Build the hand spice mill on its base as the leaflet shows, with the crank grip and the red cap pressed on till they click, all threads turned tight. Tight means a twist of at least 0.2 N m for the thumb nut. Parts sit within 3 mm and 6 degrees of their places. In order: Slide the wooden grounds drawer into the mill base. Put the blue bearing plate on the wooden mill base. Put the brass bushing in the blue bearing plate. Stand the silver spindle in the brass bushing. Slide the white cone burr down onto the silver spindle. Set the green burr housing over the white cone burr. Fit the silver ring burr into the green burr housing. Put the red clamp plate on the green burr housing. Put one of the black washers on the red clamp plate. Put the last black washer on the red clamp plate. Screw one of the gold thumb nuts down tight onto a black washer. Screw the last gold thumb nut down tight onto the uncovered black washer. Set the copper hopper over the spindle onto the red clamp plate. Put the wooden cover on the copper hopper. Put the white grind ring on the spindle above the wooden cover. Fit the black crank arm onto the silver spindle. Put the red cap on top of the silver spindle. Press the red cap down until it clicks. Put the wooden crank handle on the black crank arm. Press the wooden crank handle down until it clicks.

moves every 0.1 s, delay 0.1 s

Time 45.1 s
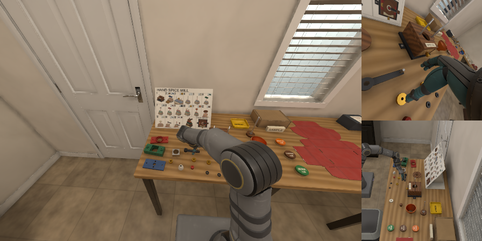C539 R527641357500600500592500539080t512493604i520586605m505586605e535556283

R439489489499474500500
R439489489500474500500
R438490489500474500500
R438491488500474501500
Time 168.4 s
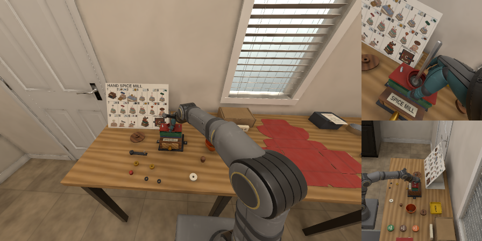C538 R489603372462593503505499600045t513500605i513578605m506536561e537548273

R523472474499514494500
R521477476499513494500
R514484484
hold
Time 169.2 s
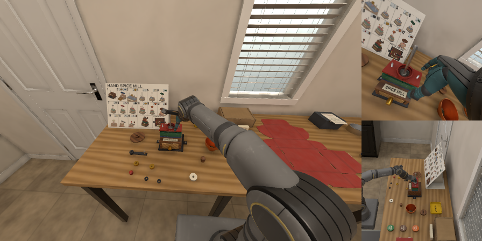C538 R497593363470595507521499598045t513500605i513578605m506537562e539545262

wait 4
R500500501
hold
hold
hold
R501500500
hold
hold
hold
Rt500498500i500503500
Rt500494500i500507500
Rt500491499i500509499
Rt500492499i500507499
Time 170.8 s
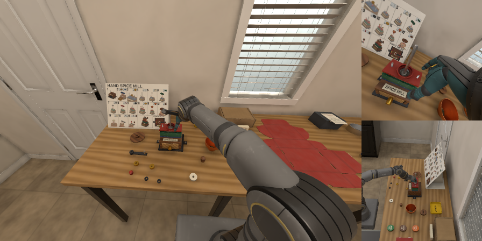C538 R497593363470595507521499598049t512498605i512582605m506537562e539545262

Rt500495499
hold
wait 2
R494506491499503498500t500504501i500495501
R487512481499507497500t500508500i500490495
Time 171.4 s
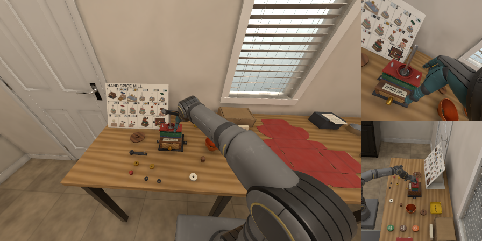C538 R497593363470595507521499598060t512490603i512587605m506537562e539545262

R477519468498511495500t500511496i500488491
R471523459498514494500t500513489i500491488
R466525452497515493500t500512487i501491489
R464526448497516492500t500510490i501490494
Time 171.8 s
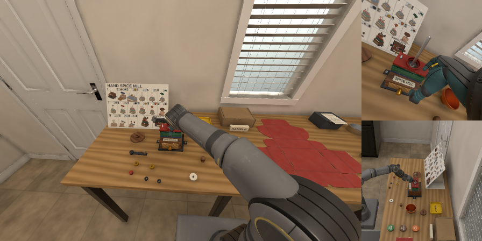C538 R490598354476597508532500595037t513505598i513572596m506537562e539545259

R463526447497517492500t500508496i500499499
R463527447496518492500t500502500i500498499
R463528448496518493500t500502499i500497499
R464530448495518493500i500498499
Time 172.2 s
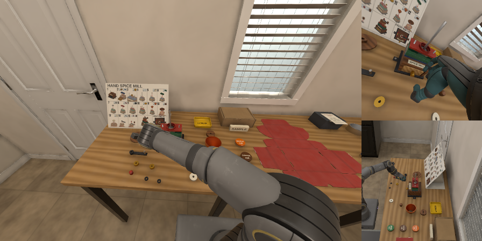C538 R479607338486599508548500588026t513513592i513566592m506537562e536546260

R465534450495517493500t501504498i501496499m500500499
R467538452495517493500t500501500i500498500m500500501
R470543458495517494500i500499500m500500501
R475547465495516495500t500503500i500496500m500500499
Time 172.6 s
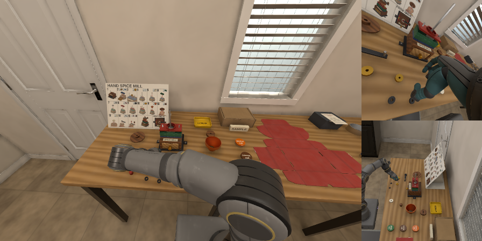C538 R469617323494600505563500578022t513515590i514562591m506537562e528548267

R483545476495514496500t501500500i500500501m499500500
R490539485495511496500t501503499i501497499m500500499
R496527493t501501500i500502500m500500501
R499515497498504499500t500501500
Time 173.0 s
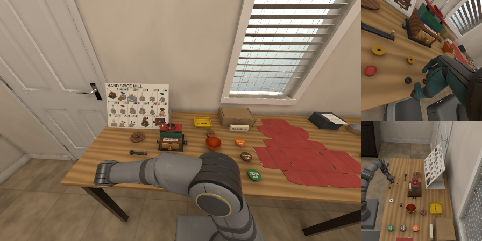C538 R463630315500600501573500568019t514517590i514560591m505537562e517553275

hold
hold
hold
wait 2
R498505505t500501500i500499500
